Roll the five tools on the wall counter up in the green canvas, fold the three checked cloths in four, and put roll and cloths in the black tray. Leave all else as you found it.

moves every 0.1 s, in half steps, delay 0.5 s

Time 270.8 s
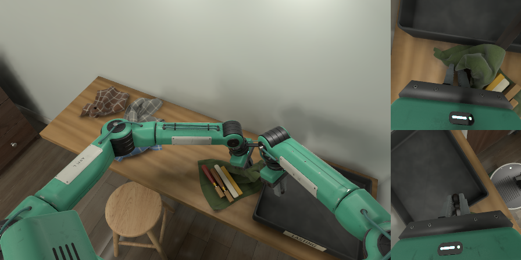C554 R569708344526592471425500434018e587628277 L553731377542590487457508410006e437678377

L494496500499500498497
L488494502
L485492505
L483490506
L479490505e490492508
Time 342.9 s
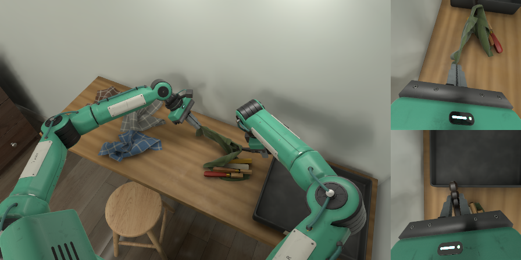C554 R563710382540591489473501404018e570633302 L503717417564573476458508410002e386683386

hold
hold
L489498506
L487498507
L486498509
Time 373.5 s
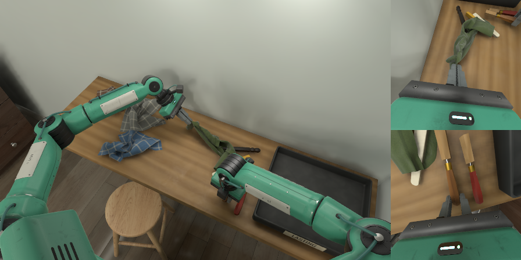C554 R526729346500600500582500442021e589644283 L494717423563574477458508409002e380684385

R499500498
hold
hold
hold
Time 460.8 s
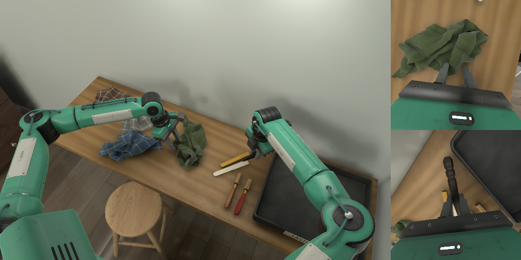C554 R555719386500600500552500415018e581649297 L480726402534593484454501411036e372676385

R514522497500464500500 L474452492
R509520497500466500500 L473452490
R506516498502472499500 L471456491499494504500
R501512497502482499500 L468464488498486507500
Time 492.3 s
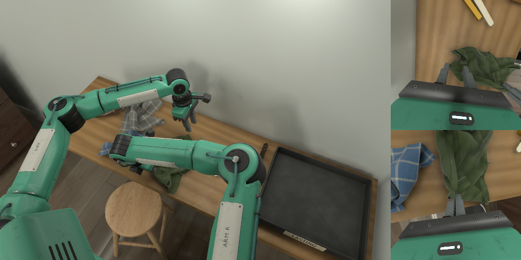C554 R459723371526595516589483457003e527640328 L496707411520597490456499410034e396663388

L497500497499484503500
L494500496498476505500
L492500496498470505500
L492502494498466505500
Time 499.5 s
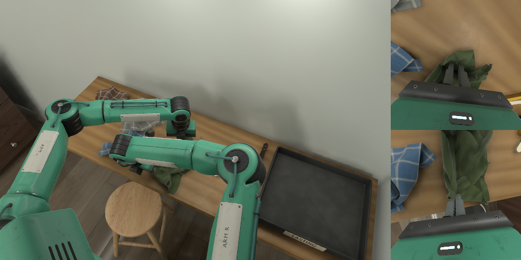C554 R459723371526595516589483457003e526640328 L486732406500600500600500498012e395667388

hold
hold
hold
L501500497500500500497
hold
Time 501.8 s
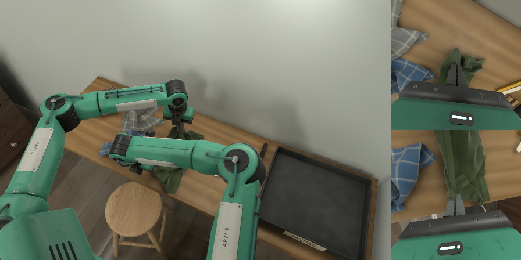C554 R459723371526595516589483457003e527640328 L484719418502600504596499473002e395660388

hold
L509496518509500495500
R485498476494498502500
hold
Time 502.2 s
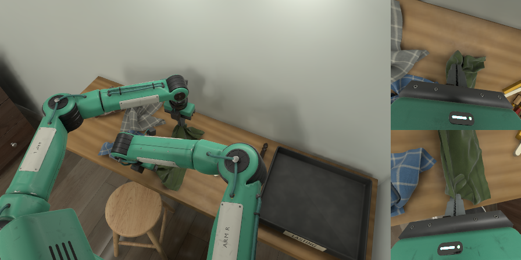C554 R461723373527595518588483456003e527640328 L485721424503600505591500460002e396661388

L506496517
R485502476 L505498515
R486506477497498503500 L504500511
R489510481 L503504508
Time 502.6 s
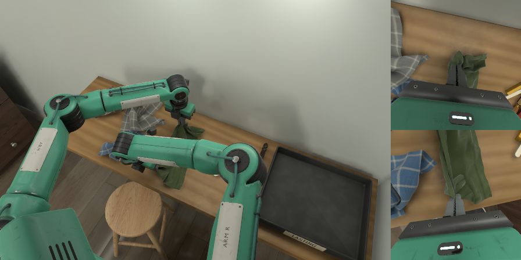C554 R461723373527595518588483456003e527640328 L485721425503600505590500456002e397662388

R490510482498500505500 L501506504
R490510484498500505500 L501506502
R493512486498498505500 L498504501
R495510487 L498502501
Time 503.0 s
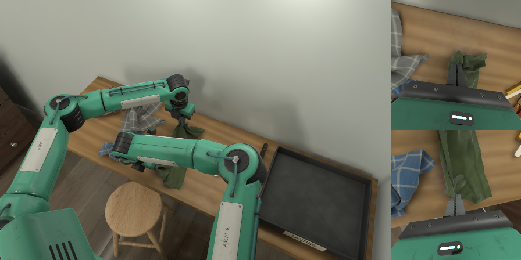C554 R461723373527595518588483456003e527640328 L485721425503600505590500456002e397662388

R495504487499500503500
hold
hold
R494498489498498501510
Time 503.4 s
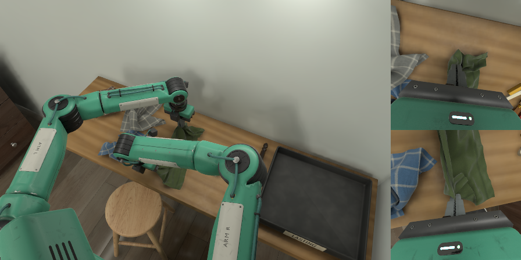C554 R461725374525595518589485456003e527642328 L485723424504600507590500456002e395662388

hold
hold
hold
R502496495500502500517
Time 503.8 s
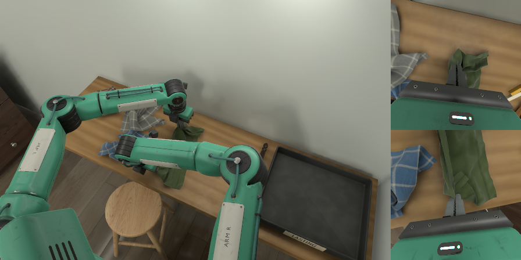C554 R461727373524595518589486456003e528643328 L484724424504600508590500456002e394663388

R501490491499502503500
R501476485500500506504
R513446470500500511500
R526426455498500513500
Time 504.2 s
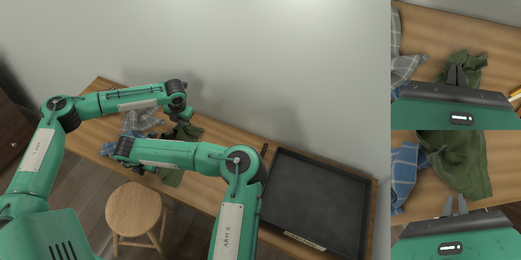C554 R460727372524596518589486457013e528643328 L484724425505599509590500456002e394663388

R546444456496500514500
R560484464495500515500
R569512472494502513500
R570524477495502510500e577516465
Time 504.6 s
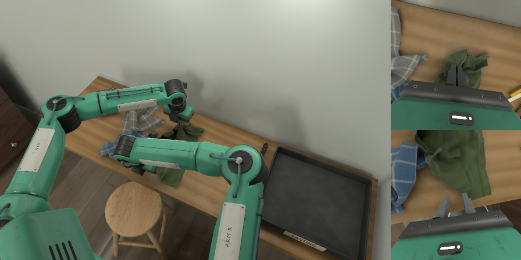C554 R460725371522596517589487457034e530642327 L484724425505599509590500456002e394663388

R560526483498500507500e560516471
R545522489499500504500
R525514493
hold
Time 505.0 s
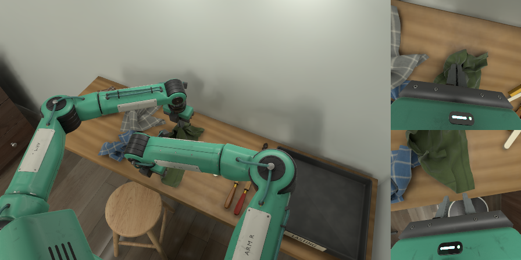C554 R470715362511598514590496457034e550638319 L484724424505599509590500456002e394663388

hold
hold
R496508499498500501500 L501498497
R491518503496500501500
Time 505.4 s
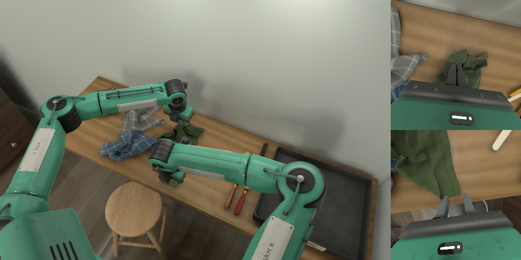C554 R481720360506599513590500456034e559640314 L484724424505599509590500456002e394663388

R485528505494500502500
R481530507494500502500
R487528505497500503500
R494524500499500503500
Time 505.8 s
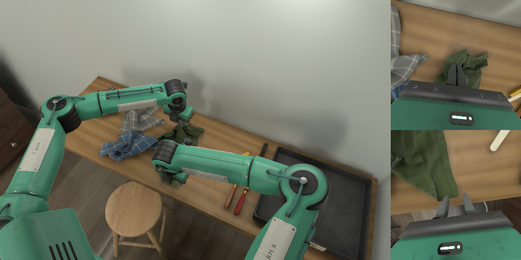C554 R482720360506599513590500456034e559641314 L484724424505599509590500456002e394663388

R499520498498500501500
R499518498
R499514498
R501508497
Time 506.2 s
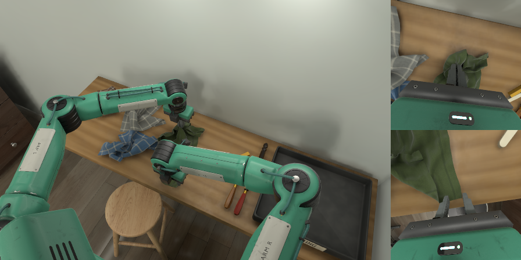C554 R479726361505599509590499456034e557645317 L485724424505599509590500456002e394663388

R501504497
hold
hold
R501504497500500500494
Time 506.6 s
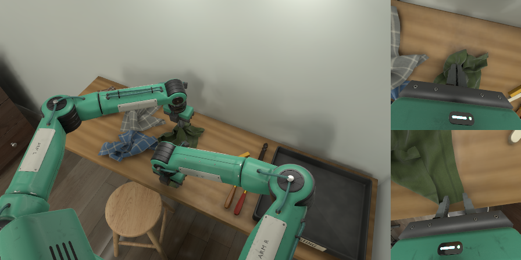C554 R478731362504600507590499456034e556649318 L484724424505599509590500456002e394663388

hold
hold
hold
R501504497500500500494
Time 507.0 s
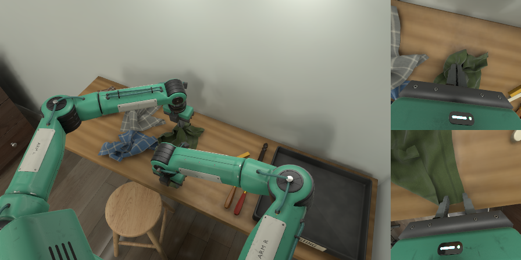C554 R478731362504600508590500456034e556649318 L484724424505599509590500456002e394663388

hold
hold
hold
R501504497501500497494
hold
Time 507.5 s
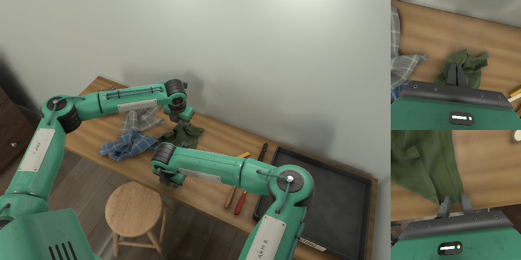C554 R478731362503600508590500456022e556649318 L484724424505599509590500456002e394663388

hold
hold
R501504497500500500494
hold
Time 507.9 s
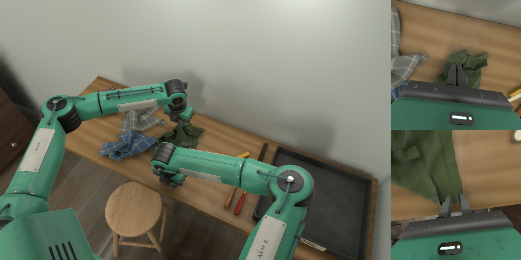C554 R478731362504600508590500456016e556649318 L484724424505599509590500456002e394663388

hold
hold
R503504497500500500497
R503504497500500500497
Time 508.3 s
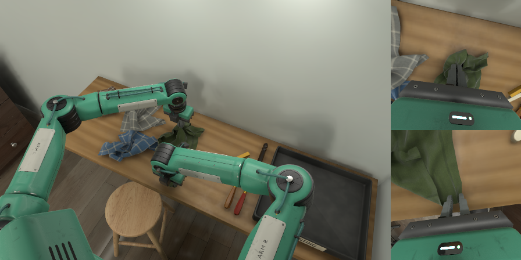C554 R478731362504600508590500456011e556649318 L484724424505599509590500456002e394663388

hold
hold
R501504497499500498497
hold
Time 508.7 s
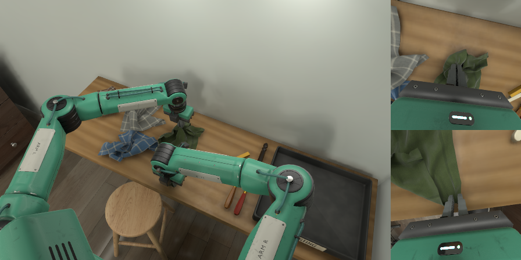C554 R478731362504600508590500456006e556649318 L484724424505599509590500456002e394663388

hold
hold
hold
R501504497500500500504
hold
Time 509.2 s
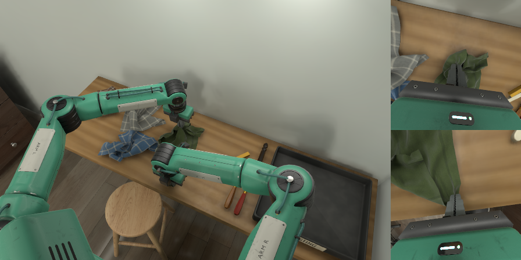C554 R478731362504600508590500456003e556649318 L484724424505599509590500456002e394663388

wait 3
R504500492503500501490 L500498500
R508496487504500501500
R513490483507500502500 L499496503
R516484480510500503500 L499492504
R517480475510500503500 L499492504
R517480475508500504500 L499494504
R515482478508500504500 L499496504
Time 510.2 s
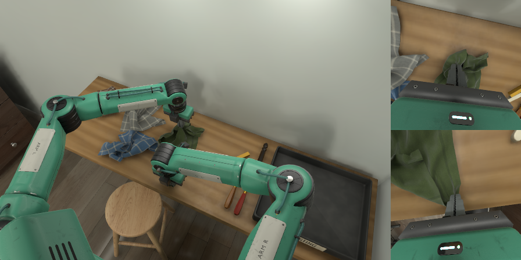C554 R478731361503600508590501456003e557649317 L484724425505599509590500456002e394663388

R514484480507500502500 L499496504
R509488484504500501500 L499496503
R507492489503500501500
hold
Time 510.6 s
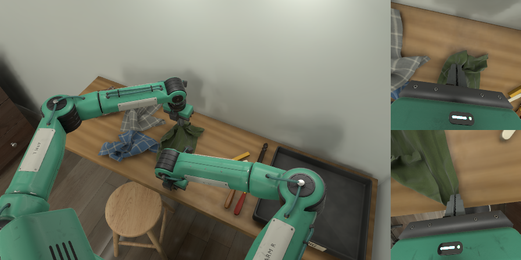C554 R481729358502599514590504456003e561647314 L484723426505599509590500457002e394663388

L500498500
R501498497
hold
hold
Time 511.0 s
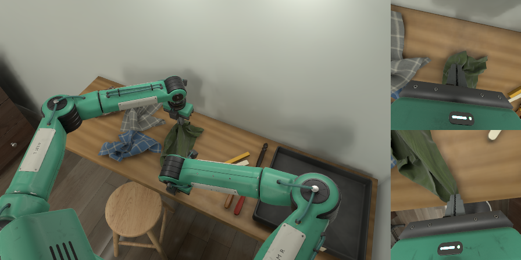C554 R484726354500598519590508457002e566645310 L484723427505599509590500456002e394662388

hold
hold
R500500494 L500498500
R500500489 L501498502
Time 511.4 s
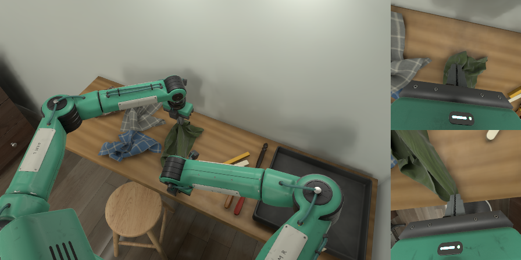C554 R484725354500598519590508457002e567644309 L484723427505599509590500456002e394662388

R499498485 L501498504
R499498485 L499498504
hold
hold
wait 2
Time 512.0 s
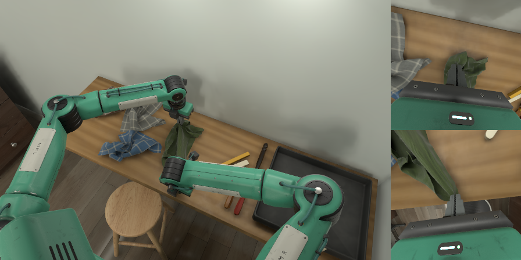C554 R484725352500598519590509457002e567644309 L484723428505599509590500456002e395663388

R501498491 L499496503
R502498487 L499496504
R501498485 L500496506
R499500485 L498496507
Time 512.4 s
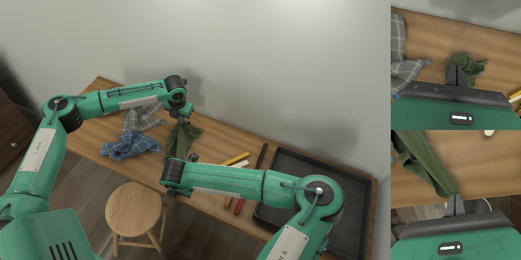C554 R484725352500598519590509457002e568644309 L484723428505599509590499456002e395663388

R500500487 L498498507
hold
R499500492
hold
hold
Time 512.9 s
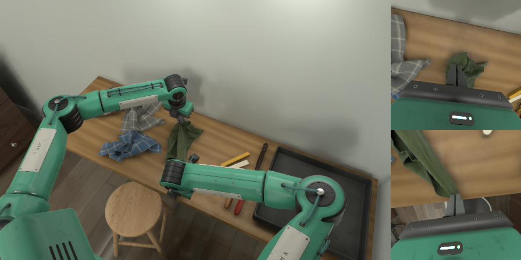C554 R485725350500598520590509457003e568644308 L484723429505600508590499456002e395663388

R498500488 L498496505
R498500484 L499496509
R500500481e501494497 L498496511
R501498485
L500498500
hold
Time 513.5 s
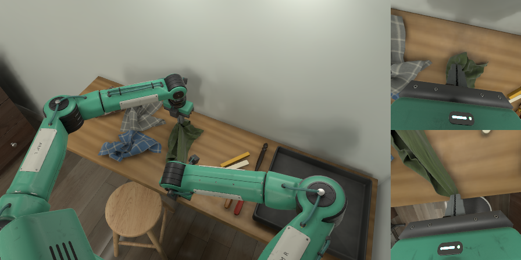C554 R485725350500598520590509457003e568644308 L484723429505600508590499456002e395663388

hold
L499498498
hold
hold
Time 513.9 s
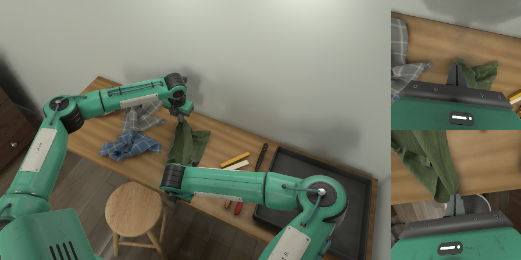C554 R484726347500598519590508457002e568643308 L484723431505599509590500456002e396663388

R500498494 L500496500
R499498490 L499498503
R500498487 L499498504
R500498487
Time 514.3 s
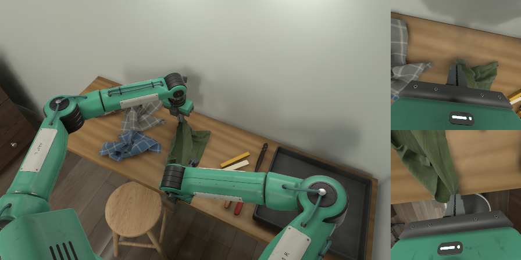C554 R485726347500598519590508457002e568643308 L484723431505599509590500456002e396663388

L500496500
hold
hold
hold
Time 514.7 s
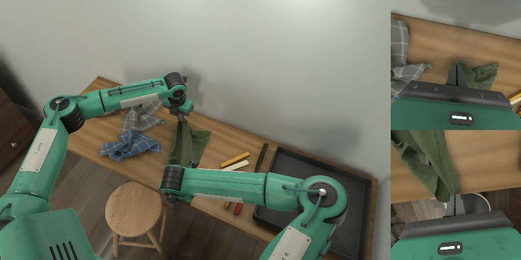C554 R484726345500598519590508457002e569643308 L484723432505599509590500457002e396663388

hold
R499498492 L500498500
R500498487 L501498504
R502498487 L501498504
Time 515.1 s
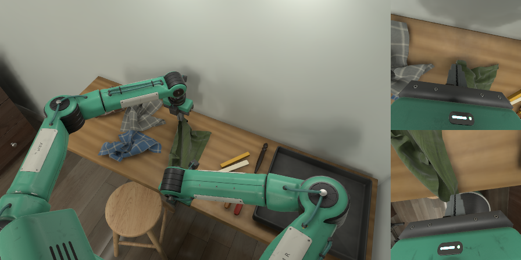C554 R484725345500598519590508457002e569643307 L484722432505599509590500456002e396663388

R500500487 L501498504
hold
R500498494
hold
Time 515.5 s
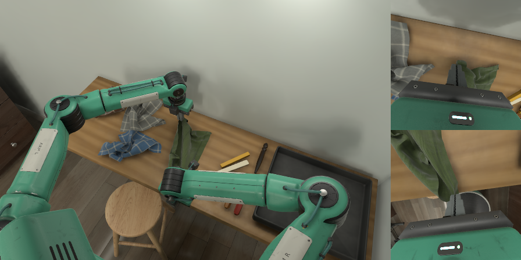C554 R484725344500598519590508457002e569643307 L484722433505599509590500456002e396663388

hold
hold
hold
hold
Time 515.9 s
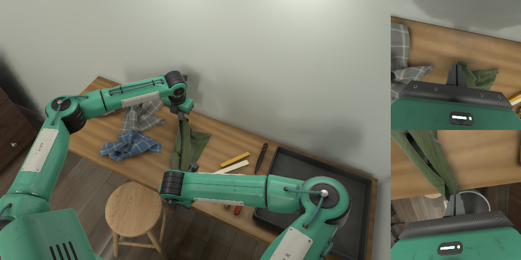C554 R484726342500598519590508457002e569643307 L484723434505599509590499456002e397663388

hold
R499506503500500500510 L499498498
R498512507500500500522 L497498497501500497500
R500512513 L497500497499500496500
R507504519502500499507 L496500495498500494500
R514484521503500501500 L497500497498500494500
R522460520502500506500 L497498497497500492500
R531432523503500508500 L497498499497500491500e489504500
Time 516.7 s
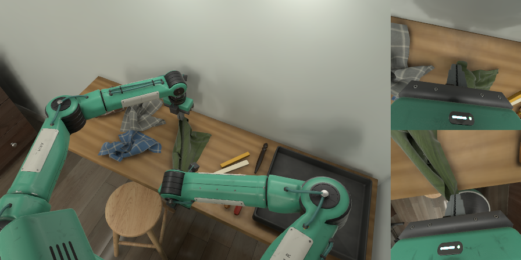C554 R484726343500598519590508457017e569644308 L484722434505599509590499456002e396663388

R537418527505500507500 L497498499498500488500
R535438541504500505500 L496498499499500490500
R529472553501500504503 L496500499
R531490572499500504500 L496498501499500496500
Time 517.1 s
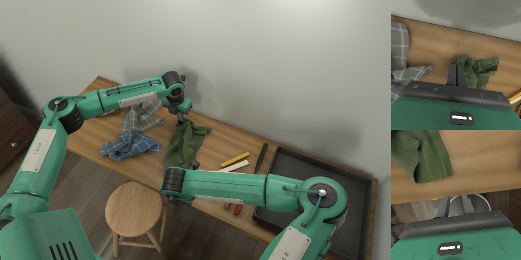C554 R486727346500598519590509457032e570644307 L483723433508599508590496457002e394664388

R535494581499500504500 L496498501499500496500
R537492589499500504500 L496496499499500496500
R538492590501500504500 L495496498501500496500
R538494595501500504500e482518521 L496498499500500494500
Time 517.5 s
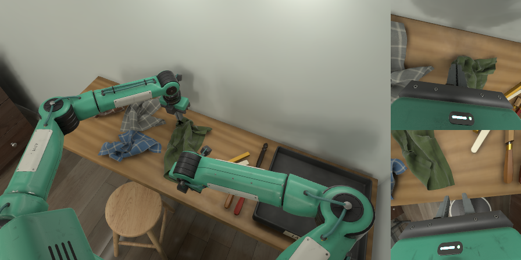C554 R492713353495597522589514457032e576638300 L483723433516599506589489457002e390665388

R536496596501500504500e474518528 L496498499
R533498594501500504500 L496498499499500496500
R529502587501500504500 L497496499498500494500
R525516582503500503500 L497498499497500492500
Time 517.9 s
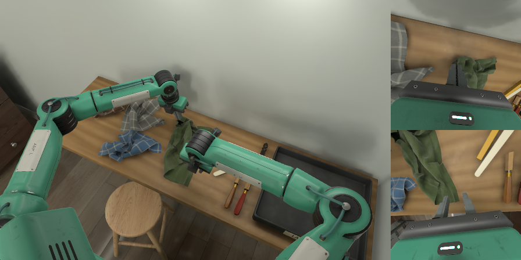C554 R500711373491597521589517457035e575643302 L482723434518598505589486457002e388666388

R518526581503500503500 L497498499497500492500
R511534573503500503500 L496498499496500495500
R505536562 L497498499496500495500
R501530546503500501500
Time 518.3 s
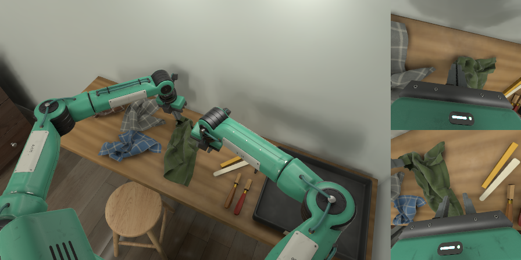C554 R507710391488597521588520457035e571646306 L481723435521598505589483457002e386667388

R500522532 L499498496499500496500
R501510515 L499496496
hold
hold
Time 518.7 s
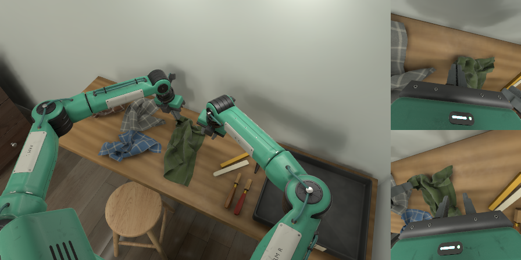C554 R511715408485597522588523458035e563653314 L480723435526597503588478457002e384668388

hold
R499504509502500499500
R497512522503502497500
R494522532504502494500
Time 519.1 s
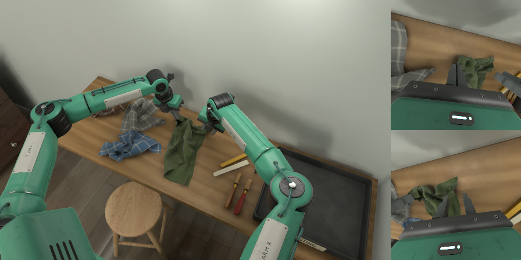C554 R511721416485596522588524458035e557658318 L480723435528596502587475458002e383669388

R492526537506502494497
R494526530506502494500
R498522520504502494500
R501518508503500497500
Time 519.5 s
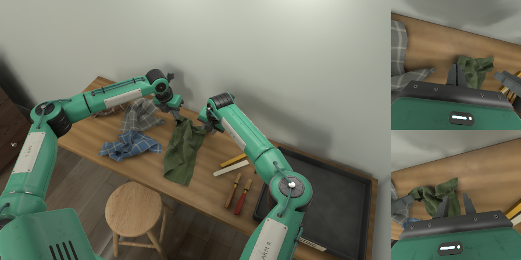C554 R511721418485596523588524458035e555659319 L480723435528596502587475458002e383669388

R500518500
R503514497502500499500
R501510496
R501512497
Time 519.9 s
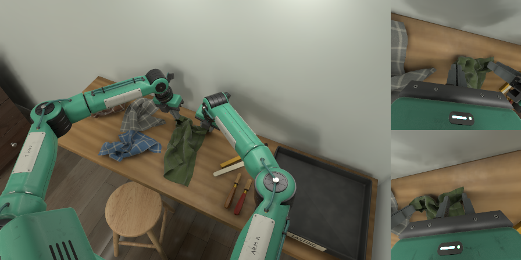C554 R509726424489596526588521457032e549661323 L480723435528596502587475458002e383669388

R501514497
hold
hold
R501514496500500500496
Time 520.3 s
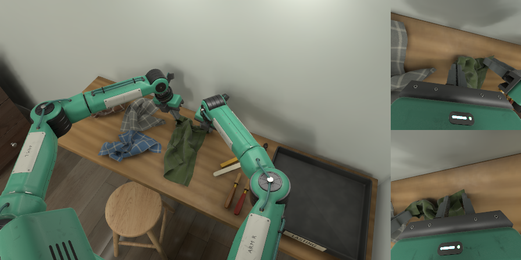C554 R509730426491596528588521458031e547663323 L480723435528596502587475458002e383669388

hold
hold
R501512497499500503500
R501512497499500503495
